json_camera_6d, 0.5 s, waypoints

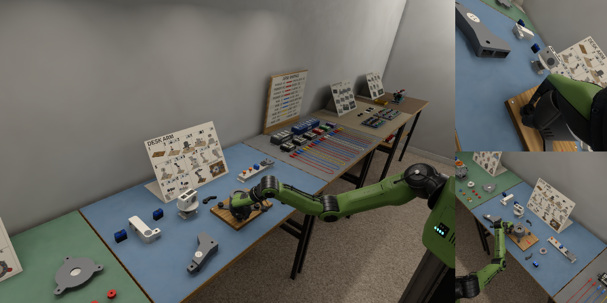R 52 274 1174, 0 77 63, -96 -17 20, 16, tips 17 25 124, 15 67 126, 7 44 74, -10 41 65. Base. Camera 826, 6 -88 -46
{"arm": {"position": [0.052, 0.274, 1.174], "rotation": [-0.263, 0.610, -0.748, -0.965, -0.168, 0.202], "gripper": 0.016, "thumb": [0.017, 0.025, 0.124], "index": [0.015, 0.067, 0.126], "middle": [0.007, 0.044, 0.074], "ring": [-0.010, 0.041, 0.065]}, "base": [0.000, 0.000, 0.000]}

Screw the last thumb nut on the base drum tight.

{"arm": {"position": [0.052, 0.274, 1.174], "rotation": [-0.263, 0.610, -0.747, -0.965, -0.169, 0.202], "gripper": 0.004, "thumb": [0.000, 0.034, 0.124], "index": [0.030, 0.058, 0.126], "middle": [0.007, 0.044, 0.074], "ring": [-0.010, 0.041, 0.065]}, "base": [0.000, 0.000, 0.000]}
